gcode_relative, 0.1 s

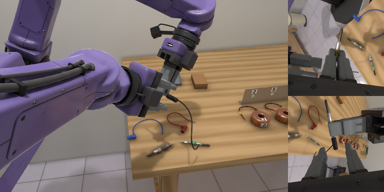R 457 139 218, 55 61 -57, 38 43 82, 40. L 450 194 198, -40 -41 -82, 55 61 -58, 9. Camera 450 -255 494, -9 81 -57, 100 8 -4

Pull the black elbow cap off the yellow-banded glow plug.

T1 G91 G1 X5.2 Y6.0 Z-5.3
T2 G91 G1 X0.0 Y0.0 Z0.0 A0.0 B0.0 C0.0 S0.1
